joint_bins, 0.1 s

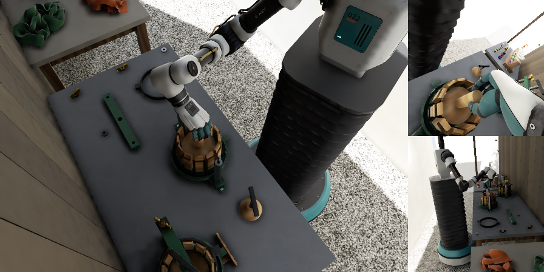R joints 10 33 109 74 -103 -66, 385 -265 206, 2 1 -100, 0 100 1, 26, tips 15 26 124, 21 66 125, 4 68 125, -12 61 122, -28 64 109. Torso joints 459. Base. Camera 779 81 1104, -37 -31 -87, -62 78 -1

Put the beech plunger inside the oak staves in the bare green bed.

127 125 124 124 129 123 30 128 128 128 128 128 128 128 128 128 128 128 128 128 128 128 128 128 128 128
